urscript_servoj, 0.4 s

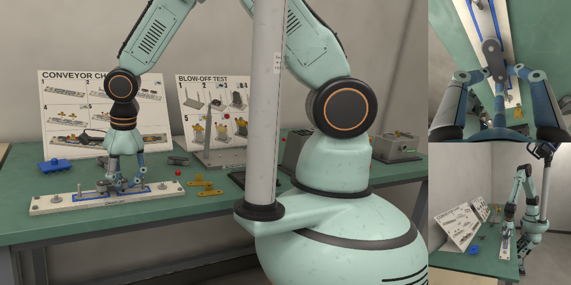R joints -58 32 113 -18 31 117, 243 393 42, 7 0 -100, 72 -69 5, 21, tips 0 -19 146, 19 10 146, -14 8 145. Torso joints 290. Base. Camera -490 492 394, 86 -40 -31, -40 -91 7
servoj([-1.0137, 0.5650, 1.9637, -0.3136, 0.5350, 2.0462])
rq_move(217)
set_thumb([0.000, -0.019, 0.146])
set_index([0.019, 0.010, 0.146])
set_middle([-0.014, 0.008, 0.145])
set_torso([0.290])
set_base([0.000, 0.000, 0.0000])

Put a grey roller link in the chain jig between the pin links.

servoj([-1.0114, 0.5886, 1.9622, -0.3252, 0.5139, 2.0574])
rq_move(244)
set_thumb([0.001, 0.005, 0.132])
set_index([-0.009, -0.008, 0.126])
set_middle([0.008, -0.006, 0.131])
